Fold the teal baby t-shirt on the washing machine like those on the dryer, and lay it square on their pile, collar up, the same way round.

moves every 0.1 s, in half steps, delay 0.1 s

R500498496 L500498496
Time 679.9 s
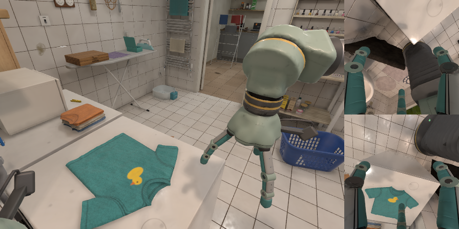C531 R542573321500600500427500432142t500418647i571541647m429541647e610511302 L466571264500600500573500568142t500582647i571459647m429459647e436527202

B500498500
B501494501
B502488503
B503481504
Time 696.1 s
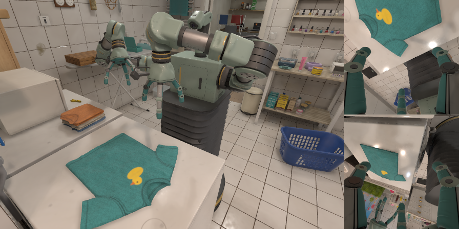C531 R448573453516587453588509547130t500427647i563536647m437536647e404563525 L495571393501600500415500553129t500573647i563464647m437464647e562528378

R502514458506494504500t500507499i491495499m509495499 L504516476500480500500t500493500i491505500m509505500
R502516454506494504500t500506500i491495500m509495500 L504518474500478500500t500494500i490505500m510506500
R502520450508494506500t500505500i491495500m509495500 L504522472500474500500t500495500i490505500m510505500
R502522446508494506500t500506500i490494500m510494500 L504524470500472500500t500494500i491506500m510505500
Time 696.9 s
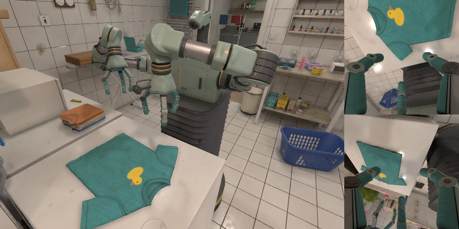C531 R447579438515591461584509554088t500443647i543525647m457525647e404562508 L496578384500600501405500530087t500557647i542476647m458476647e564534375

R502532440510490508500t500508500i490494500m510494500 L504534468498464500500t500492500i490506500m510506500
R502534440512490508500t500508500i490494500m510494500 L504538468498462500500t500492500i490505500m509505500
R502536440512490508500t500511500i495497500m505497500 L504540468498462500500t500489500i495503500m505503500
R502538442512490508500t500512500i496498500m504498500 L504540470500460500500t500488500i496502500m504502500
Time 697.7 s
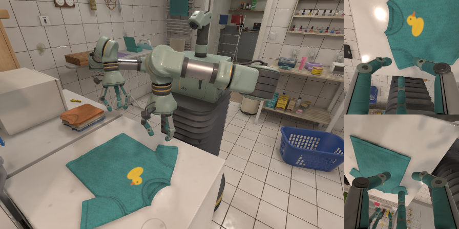C531 R447591420512596475577507563047t500465646i526515646m474515646e408562490 L496591374500600500401500489047t500535646i526485646m475485646e566543371

R502540458512490508500t500502500i504502501m496502501 L504544478500458500500i504498501m496498501
R502542462512490508500 L502544480500460500500
R502542466512490508500 L502544482498460500500
R500542470512490508500 L502542486500460500500
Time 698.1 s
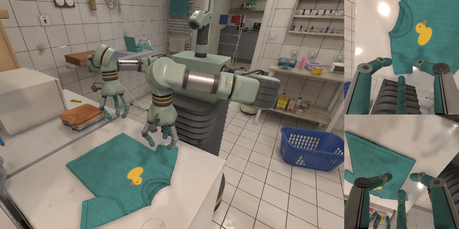C531 R447598414509598482573506568048t500467646i527516646m473516646e411562482 L497598371500600501405500467050t500533647i528484647m472484647e567549369

R500540474512490508500 L502542488500462500500
R502540478512490508500 L502540490500462500500
R502538482510490506500 L502540490500464500500
R502538484510490506500 L502538492498466500500
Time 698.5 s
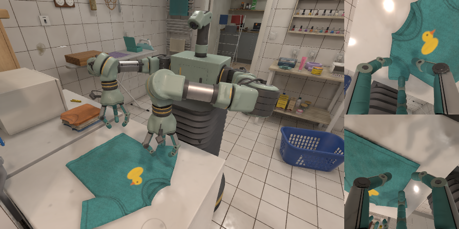C531 R447606409505599490569504573050t500467646i529516646m471516646e413563477 L497606368500600500415500447050t500533647i528484647m472484647e567554368

R502536488510492506500 L502536494500468500500
R502534490510492506500 L502534496498470500500
R502532494508492506500 L502532496500470500500
R502530494508494506500 L502530498500474502500
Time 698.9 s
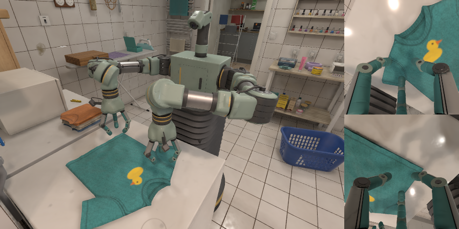C531 R447611407503600495565502576050t500467646i529516646m471516646e415564473 L497611367500600500426500433050t500533647i528484647m472484647e567558367

R502526496506494504500 L502528500500476502500
R502524498506494504500 L502524500500478500500
R502520500 L502520502500482500500
R500516500504496504500 L502516502500486500500
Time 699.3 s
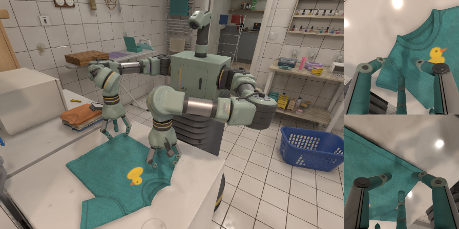C531 R447616407501600499563501578050t500467646i529516646m471516646e416565471 L497616367500600500435500424050t500533647i528484647m472484647e567562367

L500510502500490500500
hold
R502500502
hold
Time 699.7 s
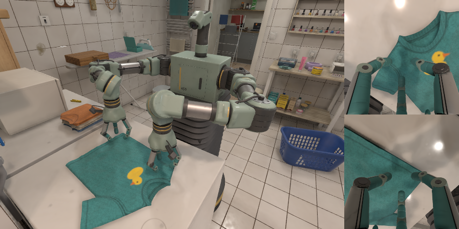C531 R447617406499600500562500579050t500467646i529516646m471516646e417565470 L497617367500600500438500422050t500533647i528484647m472484647e567563367

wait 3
R500498504 L502496504
hold
L502494504
hold
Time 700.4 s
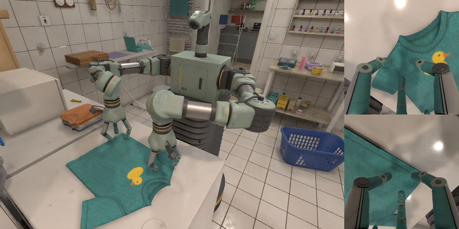C531 R446617407499600500562500579050t500467646i529516646m471516646e417565470 L497617367500600500438500422050t500533647i528484647m472484647e567563367

L502496502
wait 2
R502502502 L502504502
R502512502 L502514502
R502522502 L502522502
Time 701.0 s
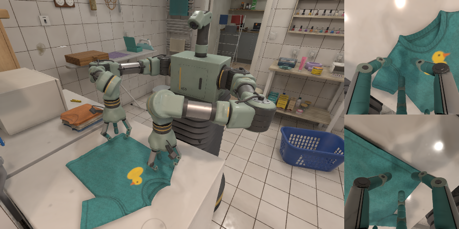C531 R447618407499600500562501579050t500467646i529516646m471516646e417566470 L497618367500600500438500422050t500533647i528484647m472484647e567564367

R500528502 L502526502
R500526500 L502524502
R500518500 L502518502
R502512502 L502512502
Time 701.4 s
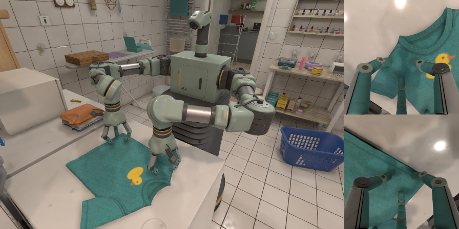C531 R446623407499600500562500579050t500467646i529516646m471516646e416568470 L497622367500600500438500422050t500533647i528484647m472484647e567566366

R502508502 L502508502
R502508502 L502508502
R502508502 L502506502
R502508502 L500506502
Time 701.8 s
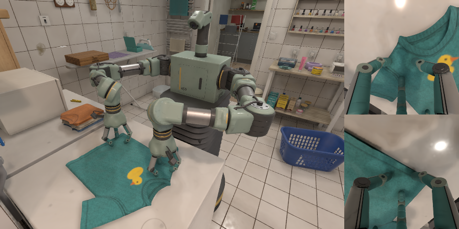C531 R446624407499600500562500579050t500467646i529516646m472516646e416569470 L497624367500600500438500422050t500533647i528484647m472484647e567567366

L500506502
R500506502i500501500 L500508502
Rm499502501
R500504502 Lm499499500
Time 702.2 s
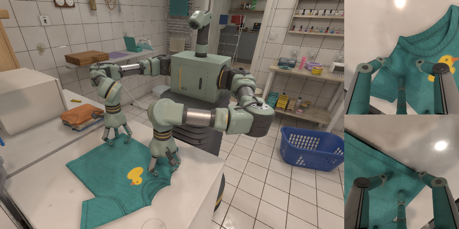C531 R446624407500600500562501579050t500467647i529516646m472516646e416569470 L497624367500600500438500422050t500533647i528484646m472483646e567568366

Rt500500501 L502504500i500499500
Ri500502501
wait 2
Rm499502501 L502504502m499500501
Lt500501500
hold
Li501500501m498500501
hold
Rt500499499
hold
Lm498499501
Rt500503500i497498500m503499500 Lt500498499i496502499m503502499
R502504502t500509498i489494497m511494497 Lt500492498i489506497m510506497
Rt500516495i481489492m519490492 Lt500487496i483510493m517510494
